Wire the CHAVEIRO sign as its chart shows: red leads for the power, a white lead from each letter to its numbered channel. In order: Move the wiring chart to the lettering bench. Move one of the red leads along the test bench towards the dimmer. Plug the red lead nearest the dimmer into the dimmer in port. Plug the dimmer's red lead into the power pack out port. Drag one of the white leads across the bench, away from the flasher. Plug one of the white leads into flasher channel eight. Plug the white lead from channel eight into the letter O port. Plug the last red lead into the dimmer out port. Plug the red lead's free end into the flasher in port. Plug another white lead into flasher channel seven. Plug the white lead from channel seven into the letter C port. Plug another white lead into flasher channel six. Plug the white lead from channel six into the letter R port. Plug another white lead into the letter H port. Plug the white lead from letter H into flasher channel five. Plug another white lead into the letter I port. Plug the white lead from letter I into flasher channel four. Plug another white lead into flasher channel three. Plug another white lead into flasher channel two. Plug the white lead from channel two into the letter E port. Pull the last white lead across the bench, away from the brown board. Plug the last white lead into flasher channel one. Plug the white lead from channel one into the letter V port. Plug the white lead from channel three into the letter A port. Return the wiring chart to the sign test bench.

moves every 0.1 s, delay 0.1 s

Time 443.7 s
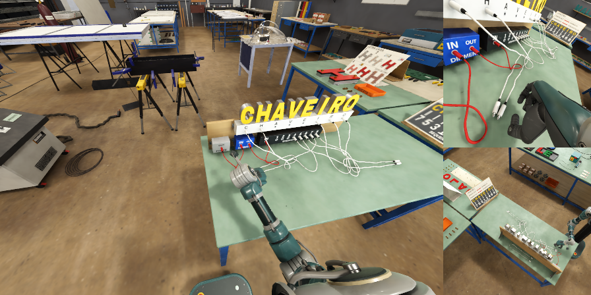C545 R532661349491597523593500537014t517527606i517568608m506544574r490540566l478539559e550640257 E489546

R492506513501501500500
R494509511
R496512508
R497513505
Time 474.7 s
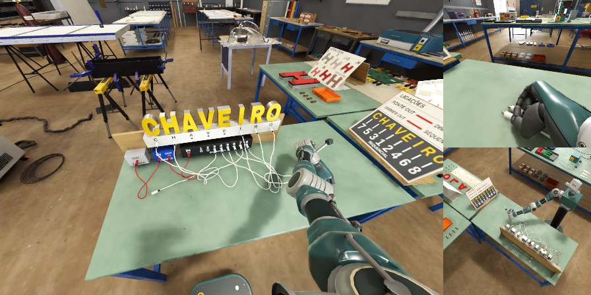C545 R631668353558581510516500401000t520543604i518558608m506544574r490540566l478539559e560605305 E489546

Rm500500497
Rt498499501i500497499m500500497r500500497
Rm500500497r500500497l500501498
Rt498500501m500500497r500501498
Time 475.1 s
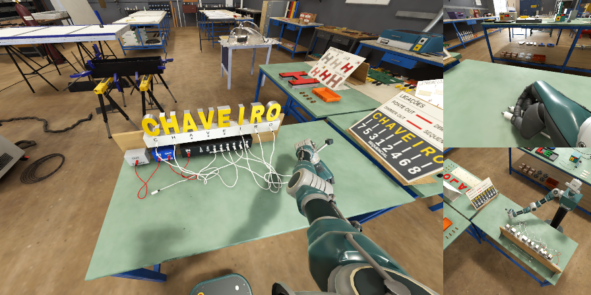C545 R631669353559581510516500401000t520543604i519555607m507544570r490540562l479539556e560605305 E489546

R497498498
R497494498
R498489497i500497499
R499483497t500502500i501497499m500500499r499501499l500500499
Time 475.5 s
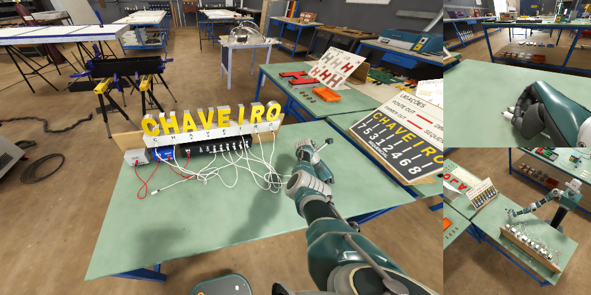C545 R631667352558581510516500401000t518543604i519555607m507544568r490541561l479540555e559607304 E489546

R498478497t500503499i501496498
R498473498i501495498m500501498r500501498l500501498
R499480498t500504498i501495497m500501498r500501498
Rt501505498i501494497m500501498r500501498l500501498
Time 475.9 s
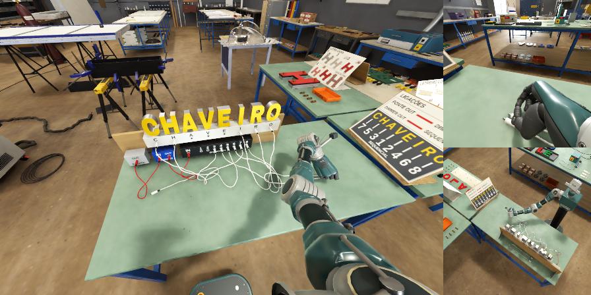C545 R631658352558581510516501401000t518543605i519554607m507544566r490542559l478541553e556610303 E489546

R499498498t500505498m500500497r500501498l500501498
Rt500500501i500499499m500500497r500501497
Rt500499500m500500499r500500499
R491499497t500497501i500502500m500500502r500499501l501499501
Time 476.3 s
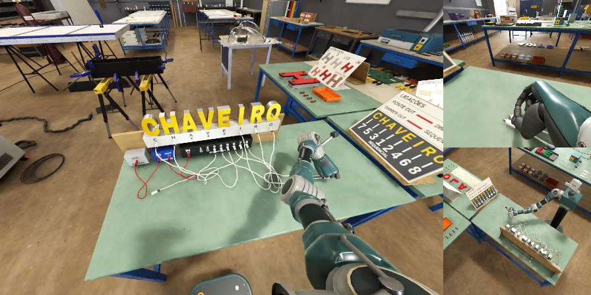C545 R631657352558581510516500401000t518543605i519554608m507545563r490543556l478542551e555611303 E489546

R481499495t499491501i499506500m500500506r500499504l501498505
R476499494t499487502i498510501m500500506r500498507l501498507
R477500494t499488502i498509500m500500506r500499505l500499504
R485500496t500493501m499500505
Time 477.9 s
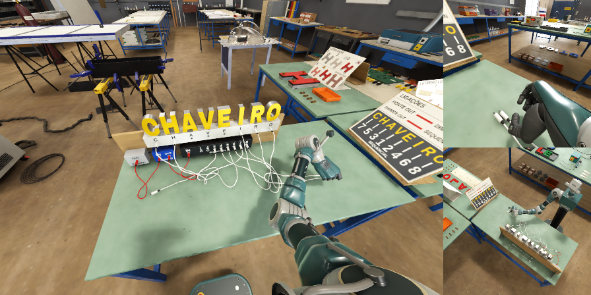C545 R623652349545586525548500412010t517529606i517565608m507543574r490540566l479540559e546625290 E489546

R505496495497483503500
R505496495497483503500
R505497496497483503500
R505498496497482503500
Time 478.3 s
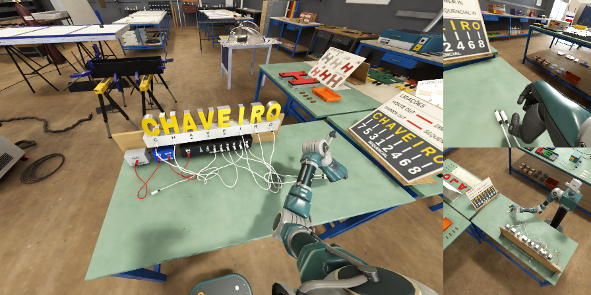C545 R625651348533589531569500427010t517529606i517565608m507543574r490540566l479540559e548630284 E489546

R505498496497482502500
R505499495497483502500
R505500495496483502500
R505501496496483502500
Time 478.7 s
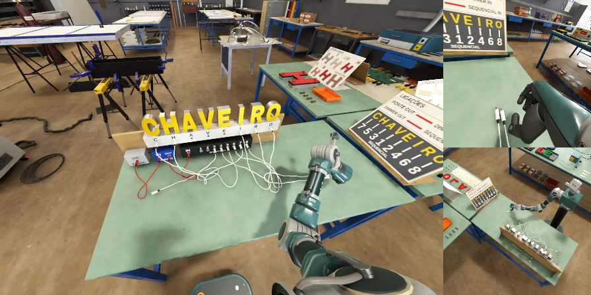C545 R627651346521592533585500448010t517529606i517565608m507543574r490540566l479540559e551632277 E489546

R505502496496483501500
R505503496496483501500
R504504496496483501500
R504504497496484501500
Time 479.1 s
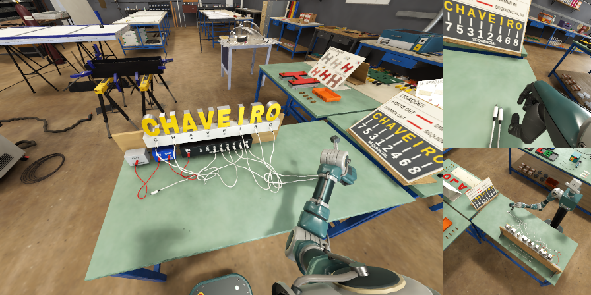C545 R629652345510594531596500471010t517529606i517565608m507543574r490540566l479540559e556634272 E489546

R504507498496484500500
R504509499496485500500
R503513499497488500500
R502516499498491500500
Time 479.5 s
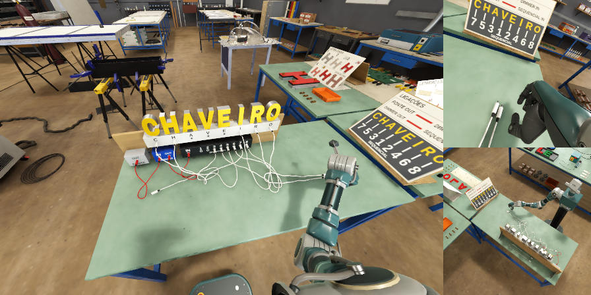C545 R630656345502596527600500494010t517529606i517565608m507543574r490540566l479540559e560634266 E489546

R501512500499495500500
hold
hold
hold
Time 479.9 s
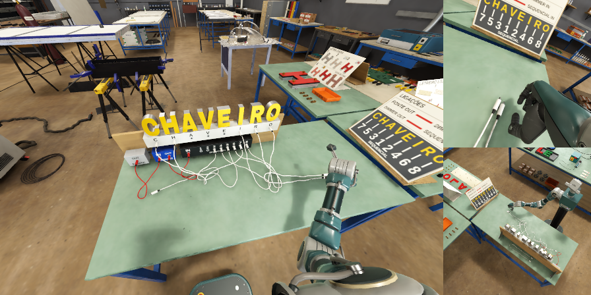C545 R631661345500597525600500500010t517529606i517565608m507543574r490540566l479540559e562634264 E489546

R499500505500499500500t500498500i500502500
R499501511t500497500i500503500
R499503515500498500500t500497500
R498506515500498500500
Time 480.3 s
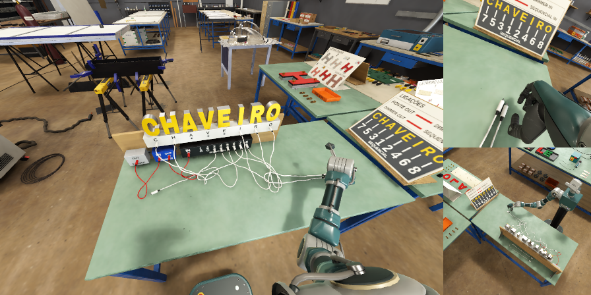C545 R631661348500597525600500501013t517527606i517567608m507543574r490540566l479540559e562634266 E489546

R498509511500497500500
R499511508500497500500
R499513505500497500500
R499513502
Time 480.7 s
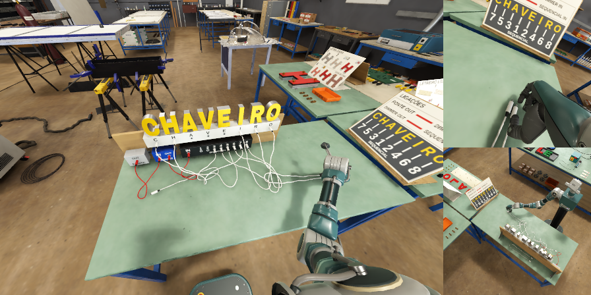C545 R631666353498597524600501506015t517526606i517568608m507543574r490540566l479540559e563632269 E489546

R499511500500499499500
R499509499
R499505499
hold
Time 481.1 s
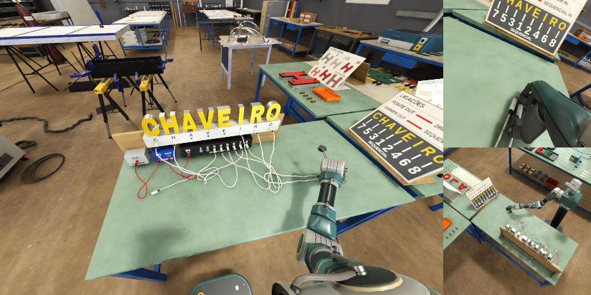C545 R630671354498597524600500507015t517526606i517568608m507543574r490540566l479540559e562632269 E489546

hold
R500499497
R500499495
R500499494
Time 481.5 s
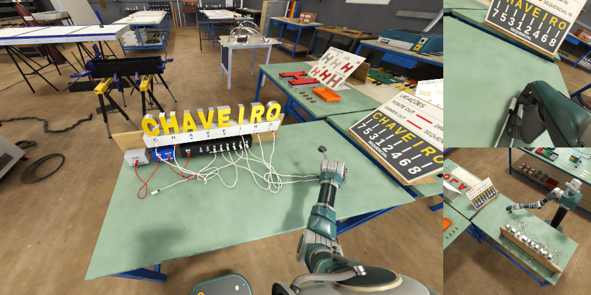C545 R631671353499597524600500507015t517526606i517568608m507543574r490540566l479540559e562632269 E489546

R499499494
R499499494
R500499492
R500499491
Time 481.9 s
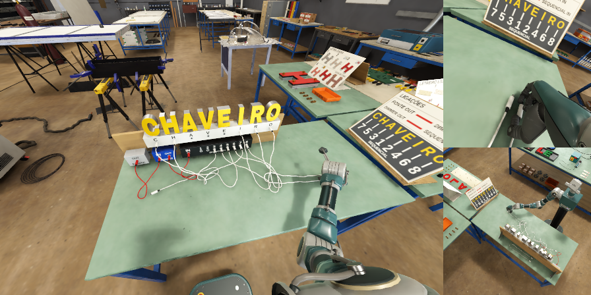C545 R631671351498597524600500507015t517526606i517568608m507543574r490540566l479540559e562633267 E489546

R500498491
R500498491
R501498491
R500499492
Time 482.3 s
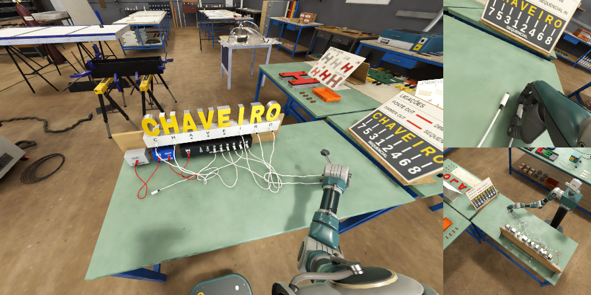C545 R631671347498597524600500507015t517526606i517568608m507543574r490540566l479540559e562634264 E489546

R500497492t500503500i500497500
R500487491t500502500i500498500
R500477489t500504499i500496499m500500498r500500498l500500499
R501473485500499500500t500505498i500496498m500500497r500500497l501500497
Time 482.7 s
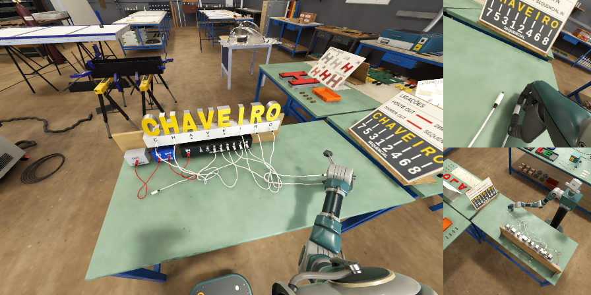C545 R631667344498597524600500507012t517528606i517566608m507543574r490540566l479540559e562635262 E489546

R501475482t500505498i501495498m500500497e508500489
R501478481t500499501i500500501m500500502r500500502l500499502e507500488
R501482483m500500502r500500502l500500502
R500489490l500500502
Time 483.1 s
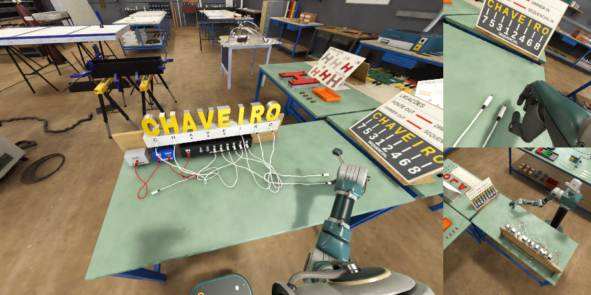C545 R632657337498597524600500508007t517531605i518563607m507543573r490540565l479539558e564636257 E489546

R499496496m500500501r500500501l500500501
Ri500501500
hold
R499498499501501500500
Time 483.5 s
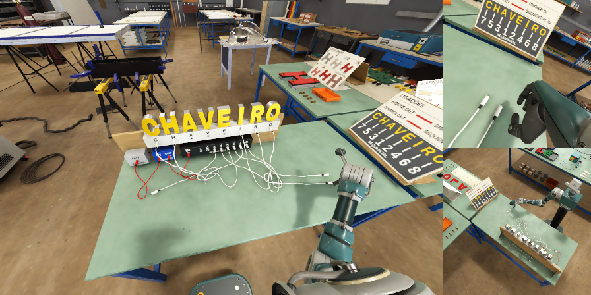C545 R632656335498597524600500508010t517529606i518565608m507543574r490540566l479539560e564636256 E489546

R498494499502506500500
R496489500503511501500
R494489501503515501500
R493492501504517501500
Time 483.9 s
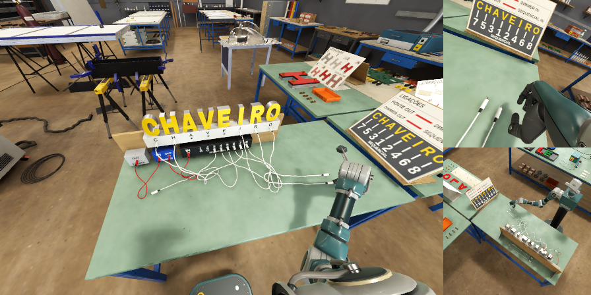C545 R631653336500596527600501496010t517529606i518565608m507543574r490540566l479539560e562636258 E489546

R493495501504518500500
R493496501504518500500
R492498501504518500500
R492498501505518500500e489498514
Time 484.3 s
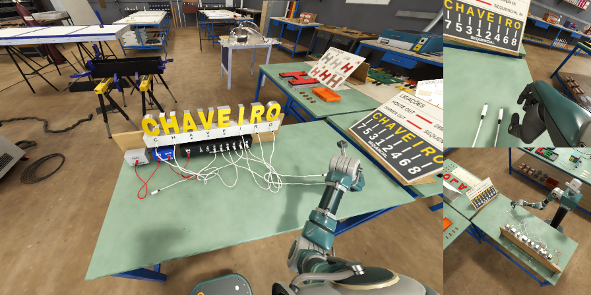C545 R629651337508594532595502470010t517529606i518565608m507543574r490540566l479539560e556636265 E489546

R492499502505518499500
R493499502504519499500
R492500502504519499500
R492501502504518499500
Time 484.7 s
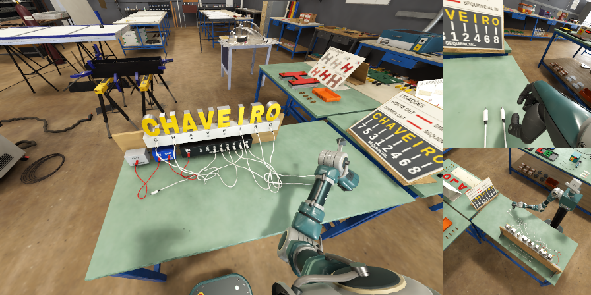C545 R626650339519592534584503445010t517529606i518565608m507543574r490540566l479539560e550635271 E489546

R493502502504518498500
R493502502504519498500
R493502502503519498500
R493503502503518498500
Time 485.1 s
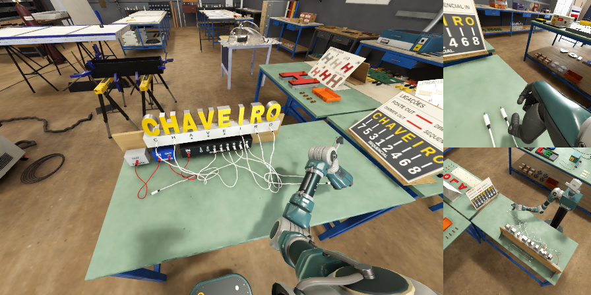C545 R624651340531589533565505424010t517529606i518565608m507543574r490540566l479539560e545633278 E489546

R493504502503518497500
R494504501503519497500
R494505502503519497500e500490516
R494506502503518497500
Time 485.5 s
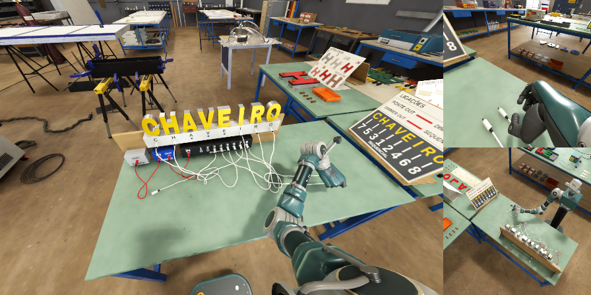C545 R622653341544586526542505410010t517529606i518565608m507543574r490540566l479539560e542630285 E489546

R495506502503518497500
R496507502502518497500
R497509502502517497500
R498511502502516497500
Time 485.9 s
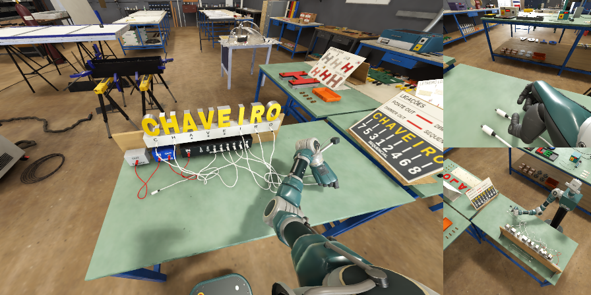C545 R620656342554583515517507402010t517529606i518565608m507543574r490540566l479539560e542625292 E489546

R501514502501513498500
R503515501501510498500
R502510499
hold
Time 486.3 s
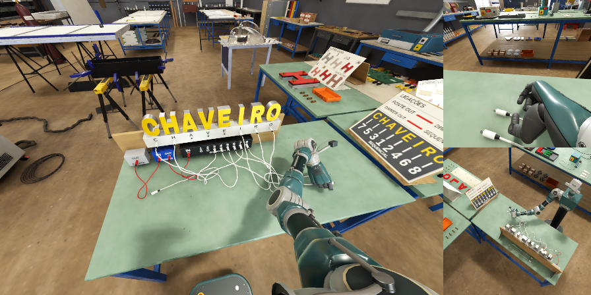C545 R621662343559580506500508400010t517529606i518565608m507543574r490540566l479539560e546619298 E489546

hold
R499499499500500500500
hold
hold
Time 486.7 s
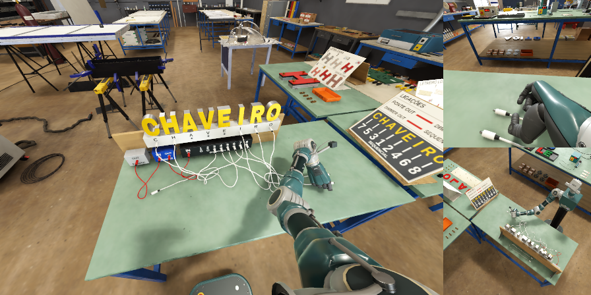C545 R621662343559580506500508400010t517529606i518565608m507543574r490540566l479539560e546619298 E489546

R507499500
R514500501
R517503502500499501500
R515506501500497501500
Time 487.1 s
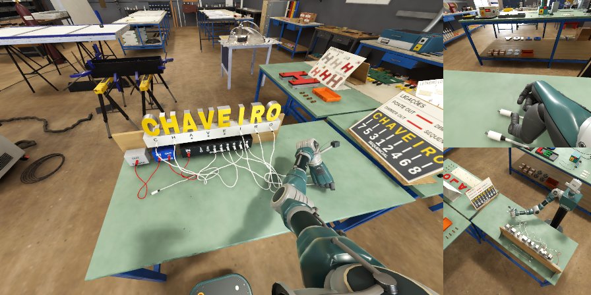C545 R625663343559580506500508400010t517529606i518565608m507543574r490540566l479539560e549617299 E489546

R510509501
R505512499501498500500
R502512499
R501510498
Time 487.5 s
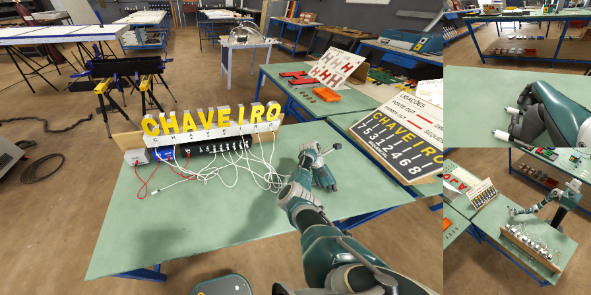C545 R629668344558581508503508400010t517529606i518565608m507543574r490540566l479539560e553615299 E489546

R500505499
hold
hold
Rt500503500i500497500
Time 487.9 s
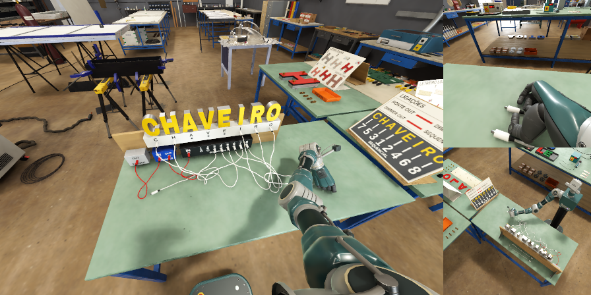C545 R630670344558581508503508400010t517529606i518565608m507543574r490540566l479539560e555615300 E489546

Rt500505500i500495500
hold
Ri501495500
Ri501495500
Rt500501500i501495500
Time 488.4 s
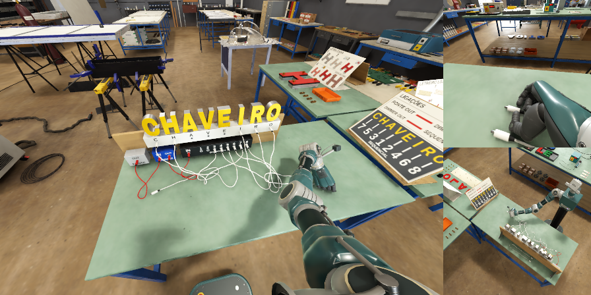C545 R630670344558581508503508400003t517533606i518560608m507543574r490540566l479539560e555615300 E489546

Rt500502500i500495500
Rt500501500i500497500
Rt500501498i500498498m500500499r500500499l500500499
Rt501504497i501495496m500500497r500500497l500500497
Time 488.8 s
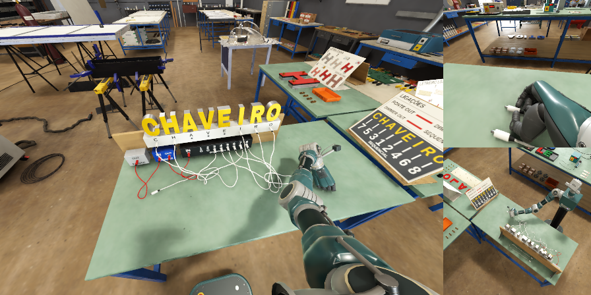C545 R630670344558581508503508400001t517534607i518556609m507543574r490540566l479539560e555615300 E489546

Rt501507496i502493495l501500497
R499502499m500500497r500500497
R499501499t500508496i501492496m500500497r500500497l501501497
R499498499i501492496m500500497
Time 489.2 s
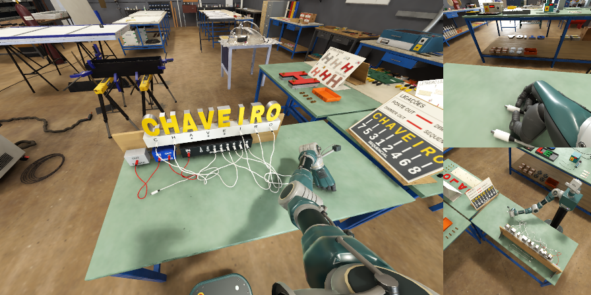C545 R630670344558581508503508400001t518534606i519556608m507543571r490540564l479539557e555615300 E489546

R499493499m500500497r500500497
R498487499t500507496i501493496m500500497r500500497l500500498
R498482498t500504498i500495498m500500497l500500498
R499477498i500496498m500500497r500501497
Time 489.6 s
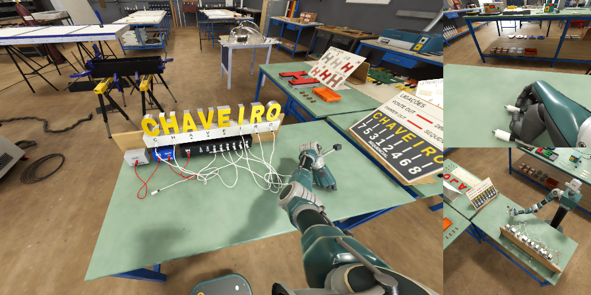C545 R630667344558581509503508400001t518534606i519556608m507543567r490540560l479540554e553615299 E489546

R500474498m500501498l500501499
R499482499
Rr499501500
hold
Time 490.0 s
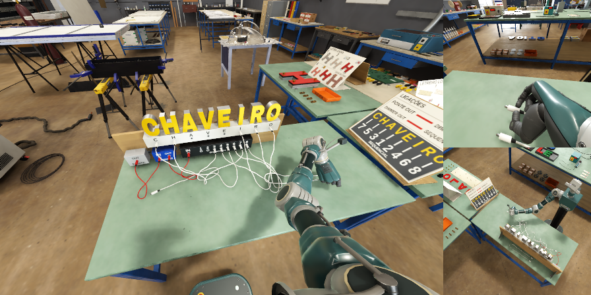C545 R630659344558581509503508400001t518534606i518556608m507544564r490541558l479541552e552616299 E489546

hold
hold
R499498498 B500506500
B500518500
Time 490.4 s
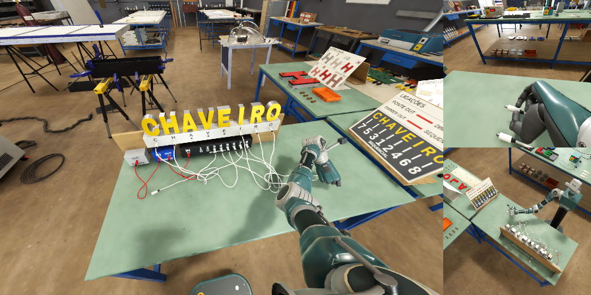C545 R630659344558581509503508400001t518534606i518556608m507544564r490542558l478541552e552616299 E489546

B500532500
B499544500
B499553500
B499560500
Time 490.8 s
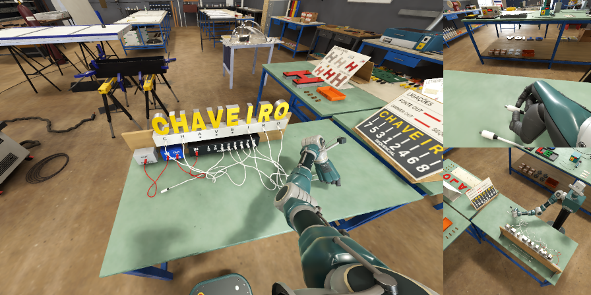C546 R629658344558581509503508400001t518534606i518556608m507544564r490542558l478541552e553616299 E489546

B500563500
B500563500
R500500499 B499561501
B499556501
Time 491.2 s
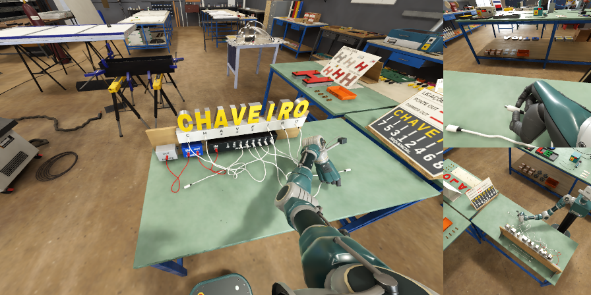C545 R630658344558581509503508400001t518534606i518556608m507544564r490542558l478541552e555616300 E489546

B500548500
B500538499
B500526500
B500513500
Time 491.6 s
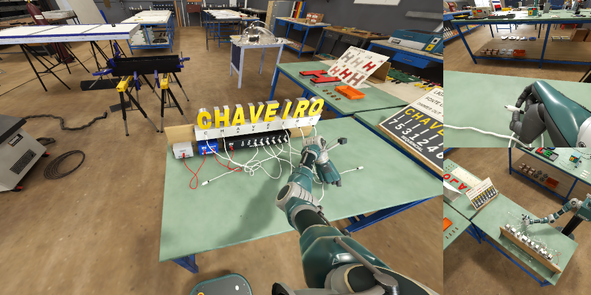C545 R631659344558581509503508400001t518534606i518556609m507544564r490542558l478541552e555616300 E489546

hold
hold
hold
Rt499503499i501495497m500500501
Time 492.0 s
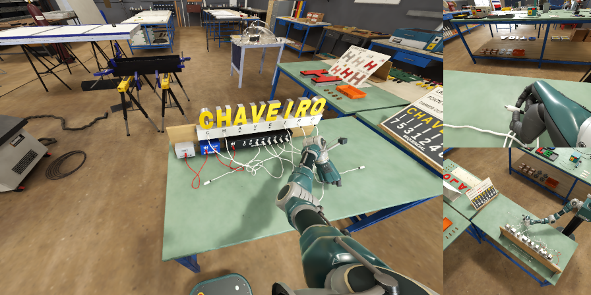C545 R630659344558581509503508400001t518534606i518556609m507544564r490542558l478541552e552616299 E489546

hold
hold
hold
hold
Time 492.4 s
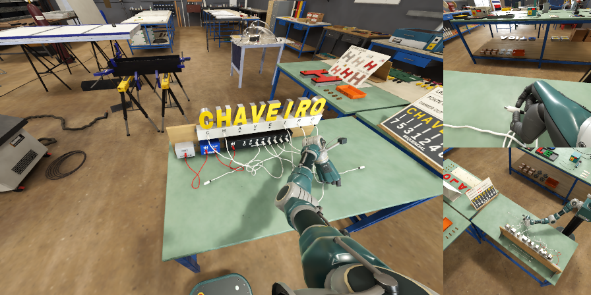C545 R630659344558581509503508400001t517534607i519556608m507544565r490542558l478541552e552616299 E489546

hold
R498496499
R495482500500497500500
R490468502499492500500
